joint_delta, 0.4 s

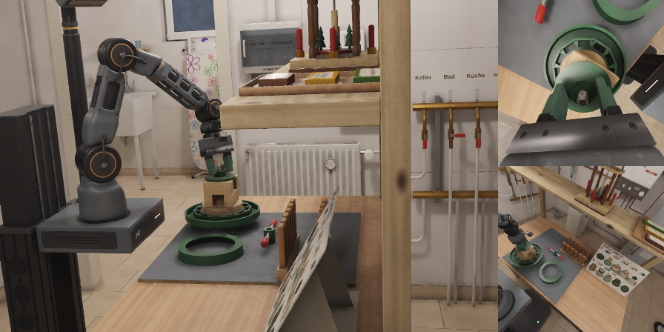R joints -39 10 121 -21 50 102, 378 192 195, 18 -21 -96, -76 -65 0, 48. Torso joints 585. Base. Camera 874 -1728 657, -20 95 -22, 98 19 -6

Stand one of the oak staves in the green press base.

R543473460526536364500
